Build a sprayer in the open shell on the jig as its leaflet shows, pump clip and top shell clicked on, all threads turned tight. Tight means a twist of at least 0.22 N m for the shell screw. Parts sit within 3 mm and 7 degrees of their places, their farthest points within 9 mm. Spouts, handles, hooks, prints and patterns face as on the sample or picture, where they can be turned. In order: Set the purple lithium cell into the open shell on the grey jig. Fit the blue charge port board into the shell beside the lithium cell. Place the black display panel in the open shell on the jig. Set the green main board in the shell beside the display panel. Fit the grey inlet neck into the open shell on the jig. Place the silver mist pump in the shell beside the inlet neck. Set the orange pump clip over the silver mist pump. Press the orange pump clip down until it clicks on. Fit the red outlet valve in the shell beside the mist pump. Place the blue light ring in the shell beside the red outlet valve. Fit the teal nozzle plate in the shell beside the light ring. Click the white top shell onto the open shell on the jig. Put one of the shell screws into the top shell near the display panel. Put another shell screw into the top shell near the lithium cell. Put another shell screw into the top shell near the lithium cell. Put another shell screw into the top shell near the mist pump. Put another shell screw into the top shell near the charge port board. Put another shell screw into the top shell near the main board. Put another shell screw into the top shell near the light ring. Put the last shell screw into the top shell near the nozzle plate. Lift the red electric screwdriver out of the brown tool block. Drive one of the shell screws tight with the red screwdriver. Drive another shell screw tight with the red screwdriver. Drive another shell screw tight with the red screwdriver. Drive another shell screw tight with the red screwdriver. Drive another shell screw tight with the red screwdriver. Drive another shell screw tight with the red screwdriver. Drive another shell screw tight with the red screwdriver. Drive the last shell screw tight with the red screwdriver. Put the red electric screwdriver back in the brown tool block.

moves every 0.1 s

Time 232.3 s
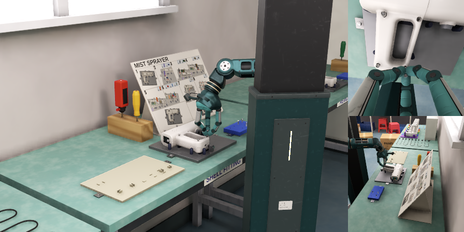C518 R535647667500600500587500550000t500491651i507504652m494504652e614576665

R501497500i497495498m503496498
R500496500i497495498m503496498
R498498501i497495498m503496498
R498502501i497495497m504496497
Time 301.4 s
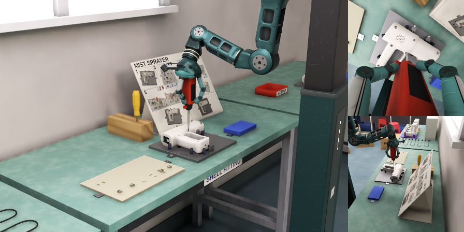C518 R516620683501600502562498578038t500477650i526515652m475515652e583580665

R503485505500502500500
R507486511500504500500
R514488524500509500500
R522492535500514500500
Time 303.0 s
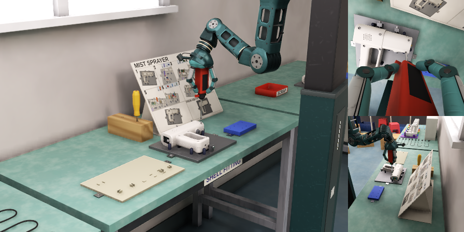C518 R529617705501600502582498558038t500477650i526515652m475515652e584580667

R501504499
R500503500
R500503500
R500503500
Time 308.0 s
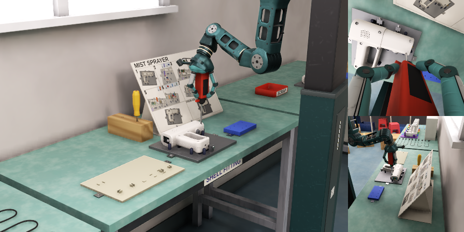C518 R530621705501600502577499564038t500478650i526515652m475515652e584580667

R500489500
R499484500500501500500
R497483502
R493486505500502500500
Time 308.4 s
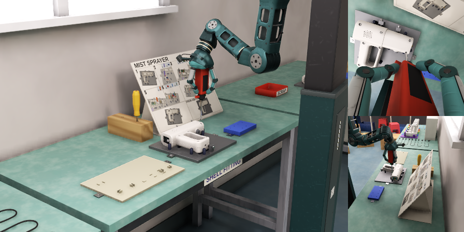C518 R529616705501600501577499563038t500478650i526515652m475515652e583579668

R484490512500504500500
R478495517500506500500
R480500516
R487504510500503500500
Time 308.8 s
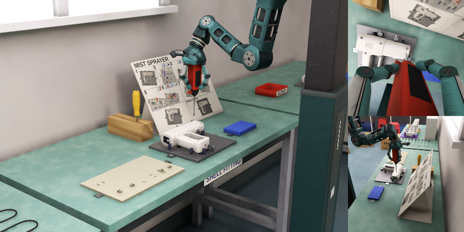C518 R522614711501600501581499558038t500478650i526515652m475515652e577578674

R494503504
hold
hold
hold
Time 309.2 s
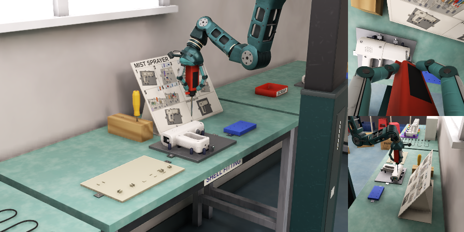C518 R520615712501600501582499557038t500478650i526515652m475515652e576578675

R500502501
R500505501
R500506500
R501505499
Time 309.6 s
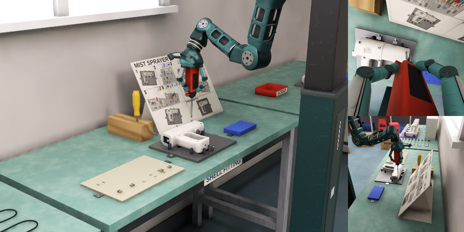C518 R520617712501600501582499557038t500478650i526515652m475515652e577578675

R501503499
R501503500
R500502500
R500503500
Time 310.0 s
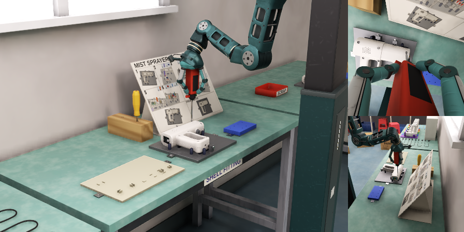C518 R520619712501600501582499557038t500478650i526515652m475515652e577578674

R500503500
R500503500
R500505500
R500506500
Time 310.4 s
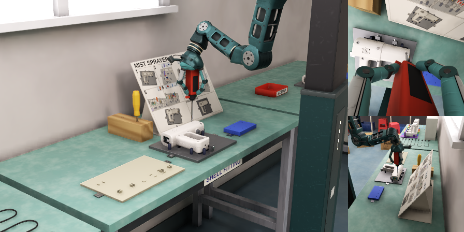C518 R520620712501600502582498557038t500478650i526515652m475515652e577578674

R500508500
R500509500500500499500
R500509500
R500509500
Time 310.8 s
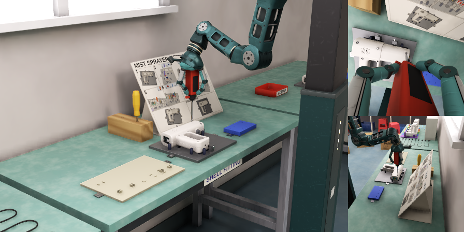C518 R520620712501600502582498557038t500478650i526515652m475515651e577578674

R500509500
R500510500
hold
hold
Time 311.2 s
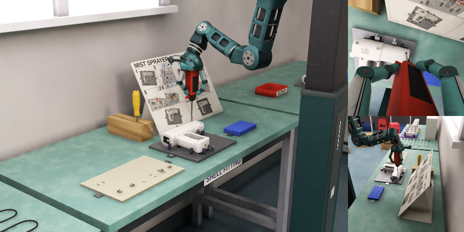C518 R520620712501600502582498557038t500478650i526515652m475515651e577578675

hold
hold
R501509499
R501509499
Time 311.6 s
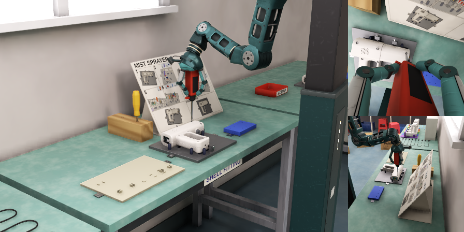C518 R520620712501600502582498557038t500478650i526515652m475515651e577578675

R501509500
R500509500
R500509500
hold
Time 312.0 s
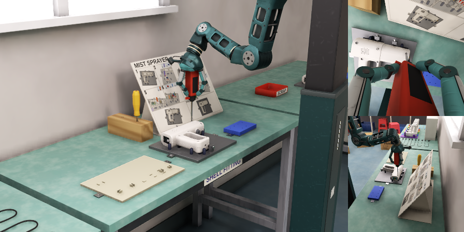C518 R520621712501600502582498557038t500478650i526515652m475515651e577578674

R501509500
hold
R500509499
R500509499
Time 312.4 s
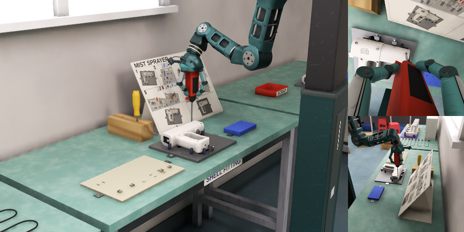C518 R520621712501600502582498557038t500478650i526515652m475515651e577578674

hold
R501509500
hold
hold
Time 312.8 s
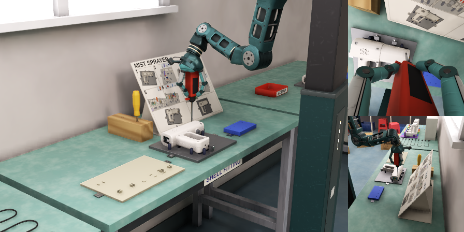C518 R520621712501600502582498557038t500478650i526515652m475515651e577578674

R500509500
hold
hold
hold
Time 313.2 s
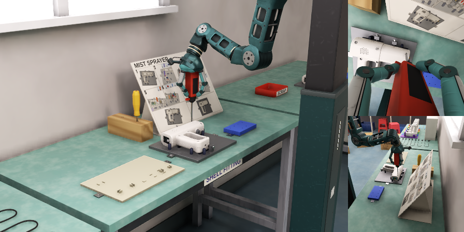C518 R520622712501600502581498559038t500478650i526515652m475515651e577578674

hold
R501505500
R501502500500501500500
R501501500500498500500
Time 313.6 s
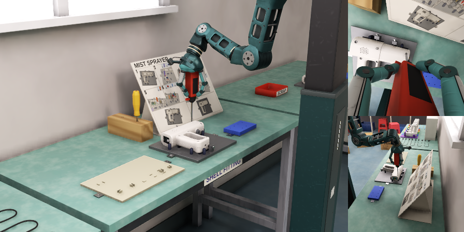C518 R520622712501600502580498560038t500478650i526515652m475515652e577578674

R501499500500495500500
R501497500
R500494500500499500500
R500489500
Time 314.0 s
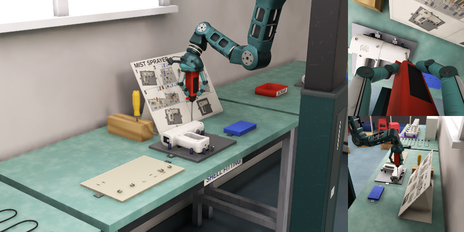C518 R520620712501600502577498563038t500478650i526515652m475515652e577578675

R499486499
R497485495500501500500
R492486489
R483488477500502500500
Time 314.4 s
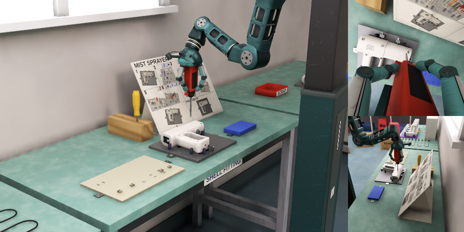C518 R518615709501600502578498563038t500478650i526515652m475515652e576578675

R475492467500503500500
R472494462500503500500
R474496465500503500500
R481499474
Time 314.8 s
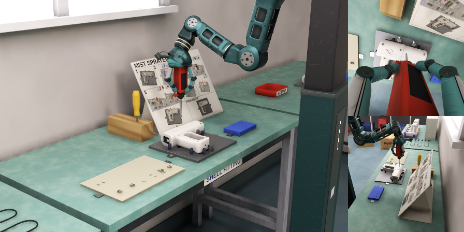C518 R508613694502600502581497559038t500478650i526515652m475515652e574578672

R488503484500502501500
R495503493
hold
hold
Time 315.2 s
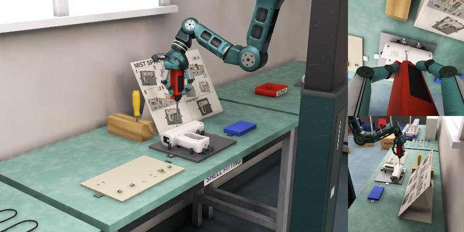C518 R505614692501600502581498558038t500478650i526515652m475515652e574578670

R500501500
R499504501
R499505501
R500505501
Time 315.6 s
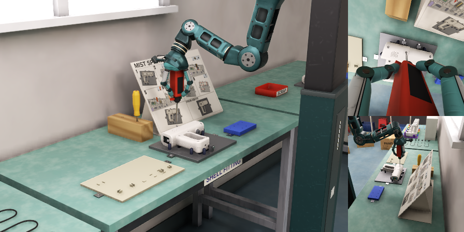C518 R505616692501600502581498558038t500478650i526515652m475515652e574578670

R500504500
R501503500
R500502500
R500502500
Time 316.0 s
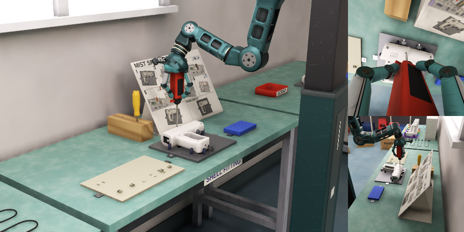C518 R505618692501600502581498558038t500478650i526515652m475515652e574578670

R500503500
R500503500
R500504500
R500506500
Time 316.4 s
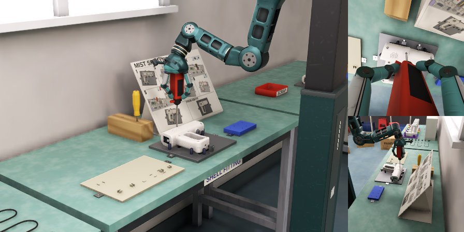C518 R505618692501600502581498558038t500478650i526515652m475515651e574578670

R500508500
R500509500
hold
R500509500
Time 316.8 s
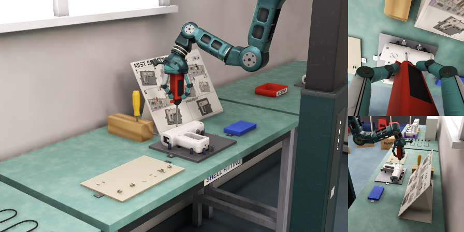C518 R505619692501600502581498558038t500478650i526515652m475515651e574578670

hold
R501509500
R501509500
R501509500
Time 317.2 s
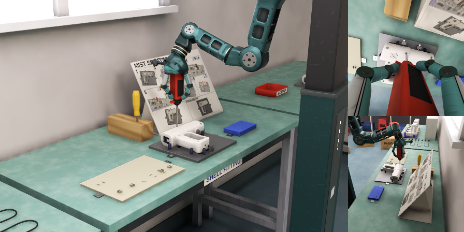C518 R505619692501600502581498558038t500478650i526515652m475515651e574578670

R500509500
R500509500
R500509500
R501509500
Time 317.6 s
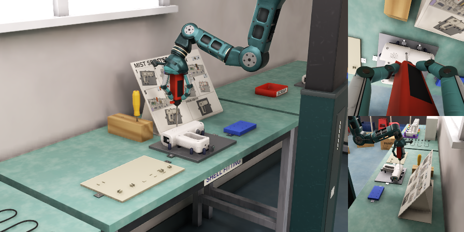C518 R505619692501600502581498558038t500478650i526515652m475515651e574578670

R501509500
hold
R500509500
R500509500
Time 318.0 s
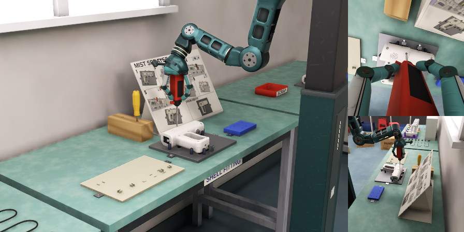C518 R505620692501600502581498558038t500478650i526515652m475515651e574578670

hold
R500509500
hold
R501509500
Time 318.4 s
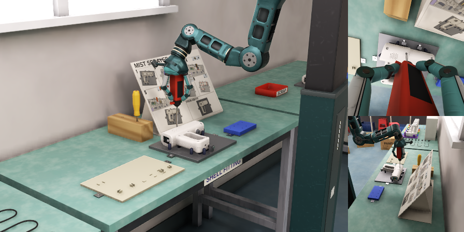C518 R505620692501600502581498558038t500478650i526515652m475515651e574578670

hold
hold
R500509500
hold
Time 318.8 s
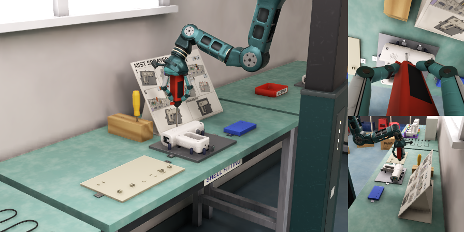C518 R505621692501600502581498558038t500478650i526515652m475515651e574578670

hold
hold
R501508500
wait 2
R500505500
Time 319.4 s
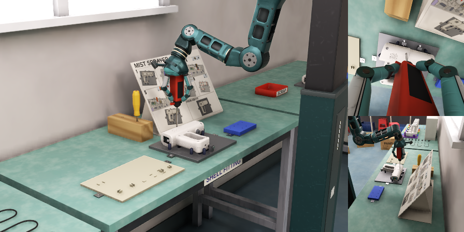C518 R505621692501600502580498560038t500478650i526515652m475515651e574578670

R501502500500501499500
R500500500500498499500
R500499500500495500500
R501497500
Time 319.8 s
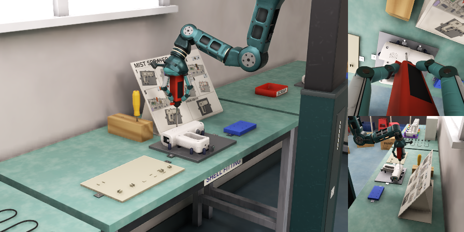C518 R505620692501600502577498563038t500478650i526515652m475515652e574578670

R501494500500499500500
R500489500
R499486500
R492485498
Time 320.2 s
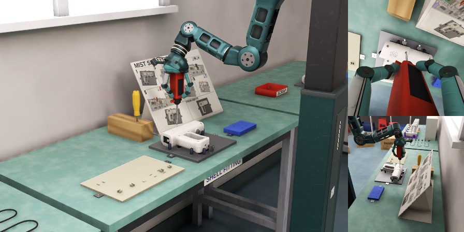C518 R505617692501600502577498564038t500478650i526515652m475515652e573578671

R481485496500498500500
R463487493499495500500
R448491490499492500500
R438493487499490501500
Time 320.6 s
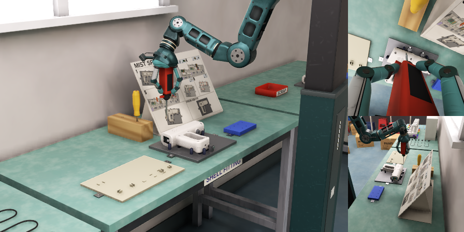C518 R492613689502600501573498569038t500478650i526515652m475515652e561574674

R436493486499489501500
R439493487499490501500
R446493489499491501500
R460498491
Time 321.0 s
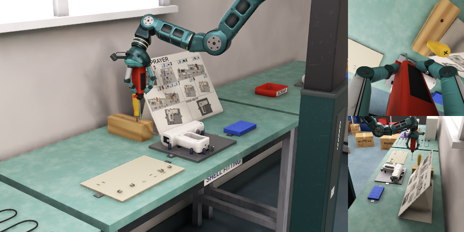C518 R467611683501600500562499578038t500478650i526515652m475515652e540563677

R473501494500497502500
R488503498
R496500500
hold
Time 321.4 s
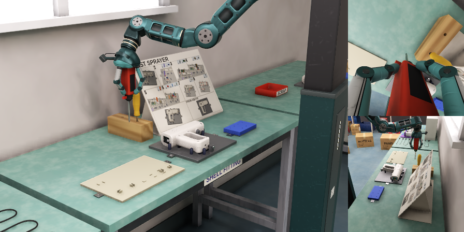C518 R460612681500600500560500580038t500478650i526515652m475515652e534559677

hold
B501500500
B509500500
B525500500
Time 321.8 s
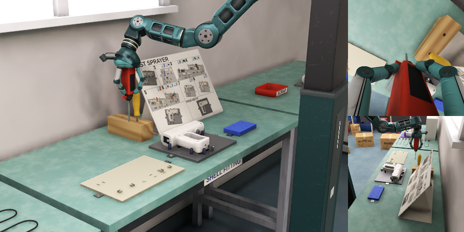C518 R460611682500600500561500579038t500478650i526515652m475515652e533559678

B541500503
B551501509
B552501509
B546501508
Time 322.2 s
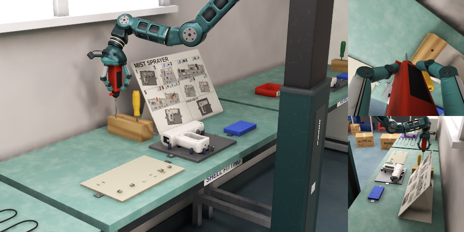C518 R443612694500600500561500579038t500478650i526515652m475515652e518559689

B533501507
hold
hold
hold
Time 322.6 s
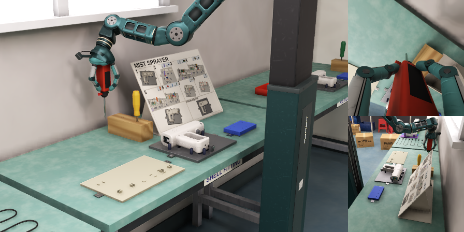C518 R435612696500600500560500580038t500478650i526515652m475515652e510559692

hold
hold
hold
hold
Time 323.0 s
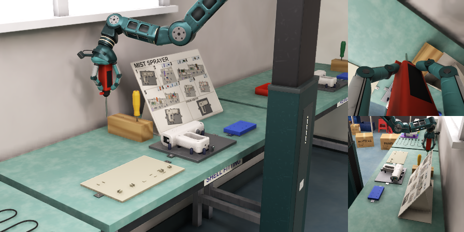C518 R436612696500600500560500580038t500478650i526515652m475515652e510559692

hold
hold
hold
hold
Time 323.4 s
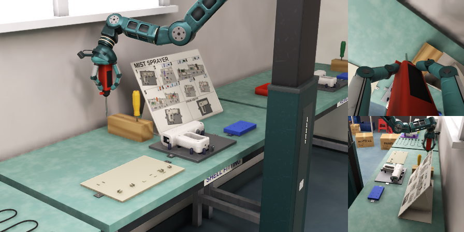C518 R436611696500600500560500580038t500478650i526515652m475515652e510559692

R504500508 B500500500
R509499517
R517499528
R522498535501501499500
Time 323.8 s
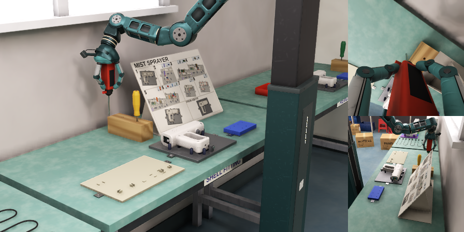C518 R439612702500600500560500580038t500478650i526515652m475515652e513560695

R524498536
R520499533
R514503525501500499500
R509506515
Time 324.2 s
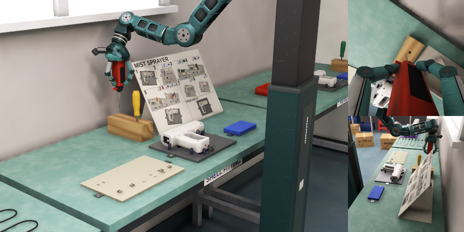C518 R447612716501600501561499579038t500478650i526515652m475515652e517561700

R504505506
R502501501501500500500
hold
hold
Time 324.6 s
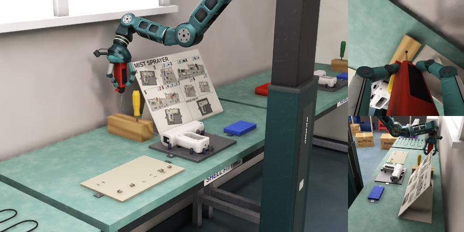C518 R448614717501600502561498579038t500478650i526515652m475515652e517562700

R500499500
hold
R500501501
R501505501
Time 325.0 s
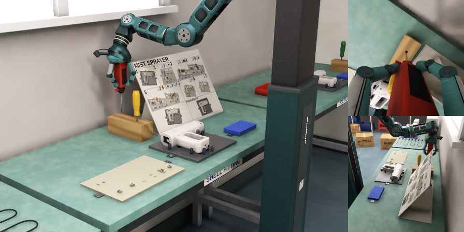C518 R448614717501600502561498579038t500478650i526515652m475515652e517562700

R501508501
R501509501
R500509501
R500510500
